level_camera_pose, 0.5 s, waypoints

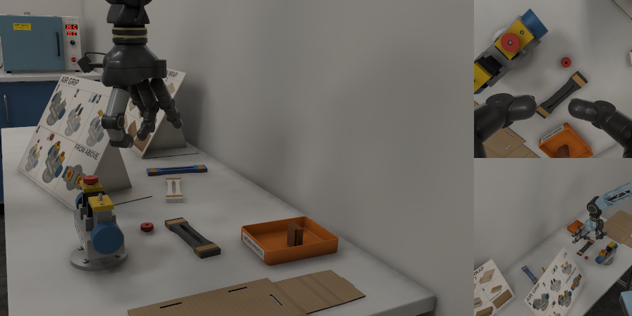R -184 203 856, 1 100 4, 29 -4 96, 34, tips 0 -30 158, 30 125 157, 0 27 160, -30 123 159. Base. Camera 399, 1 26 97, 100 -2 0
R454551464501600504529496596034t500500500i500500500m500500500r500500500 B500500500

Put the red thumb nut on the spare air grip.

R456558473504600502591495542034r500502499
